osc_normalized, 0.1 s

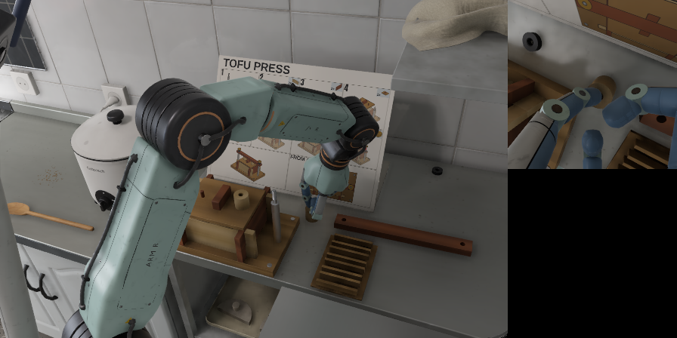R 468 -23 45, -3 35 -94, 9 -93 -35, 10, tips 0 2 146, 17 9 108, -16 9 108. Base. Camera -167 -479 774, 56 54 -63, 64 -76 -9

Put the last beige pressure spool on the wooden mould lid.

[-0.004, -0.011, 0.000, 0.000, 0.000, 0.000, 0.85, 0.000, 0.000, 0.000, 0.000, 0.000, 0.000, 0.000, 0.000, 0.000, 0.000, 0.000, 0.000]
